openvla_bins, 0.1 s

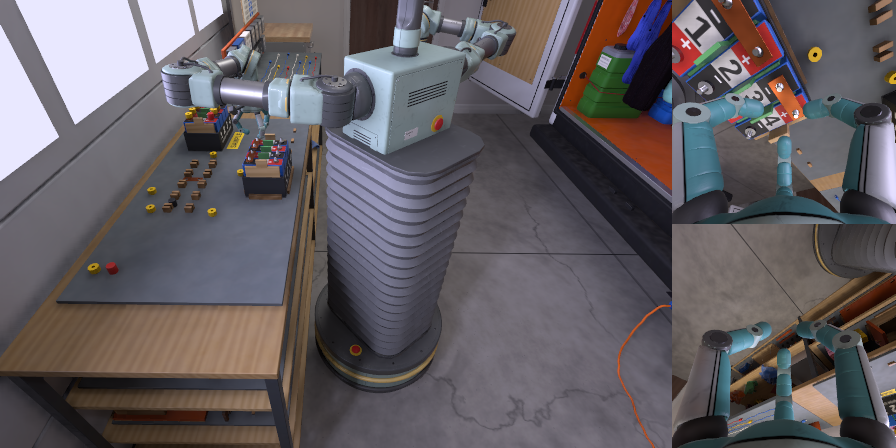R 310 -557 1456, -1 77 64, -94 21 -26, 34, tips 0 -25 146, 22 12 147, -22 12 147. L -273 -310 1241, -1 77 64, -100 -1 0, 49, tips 0 31 132, 29 -16 133, -29 -16 133. Base. Camera 729, 1 -77 -64

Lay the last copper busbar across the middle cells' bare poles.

128 128 128 128 128 128 62 128 128 128 128 128 128 128 128 128 128 128 128 128 128 128 84 128 128 128 128 128 128 128 128 128 128 128 128
